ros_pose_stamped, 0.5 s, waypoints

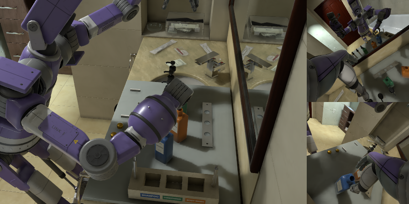R 485 -7 202, 0 0 -100, -28 96 0, 57, tips 15 11 125, 24 82 126, 6 83 126, -10 40 66. L 493 343 486, 0 0 -100, -100 0 0, 96, tips 15 12 123, 21 -106 124, 4 -106 125, -13 -107 122. Base. Camera 570 -843 921, -12 79 -60, 99 15 0
right_pose: {position: {x: 0.4849, y: -0.0074, z: 0.2022}, orientation: {x: 0.141, y: -0.990, z: 0.002, w: 0.002}}
right_gripper: {position: 0.0565}
right_thumb: {thumb_x: 0.0150, thumb_y: 0.0111, thumb_z: 0.1246}
right_index: {index_x: 0.0240, index_y: 0.0824, index_z: 0.1258}
right_middle: {middle_x: 0.0064, middle_y: 0.0828, middle_z: 0.1257}
right_ring: {ring_x: -0.0099, ring_y: 0.0398, ring_z: 0.0657}
left_pose: {position: {x: 0.4927, y: 0.3430, z: 0.4858}, orientation: {x: 0.707, y: -0.708, z: 0.002, w: 0.000}}
left_gripper: {position: 0.0960}
left_thumb: {thumb_x: 0.0150, thumb_y: 0.0120, thumb_z: 0.1231}
left_index: {index_x: 0.0211, index_y: -0.1057, index_z: 0.1242}
left_middle: {middle_x: 0.0040, middle_y: -0.1062, middle_z: 0.1253}
left_ring: {ring_x: -0.0125, ring_y: -0.1069, ring_z: 0.1215}
base: {forward: 0.0000, left: 0.0000, turn_left: 0.000}

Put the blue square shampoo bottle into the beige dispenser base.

right_pose: {position: {x: 0.4829, y: -0.0077, z: 0.1662}, orientation: {x: 0.142, y: -0.990, z: 0.001, w: 0.001}}
right_gripper: {position: 0.0463}
right_thumb: {thumb_x: 0.0150, thumb_y: 0.0161, thumb_z: 0.1246}
right_index: {index_x: 0.0240, index_y: 0.0774, index_z: 0.1258}
right_middle: {middle_x: 0.0064, middle_y: 0.0758, middle_z: 0.1257}
right_ring: {ring_x: -0.0099, ring_y: 0.0398, ring_z: 0.0658}
left_pose: {position: {x: 0.4917, y: 0.3427, z: 0.4851}, orientation: {x: 0.707, y: -0.707, z: 0.000, w: 0.000}}
base: {forward: -0.0004, left: 0.0002, turn_left: 0.000}
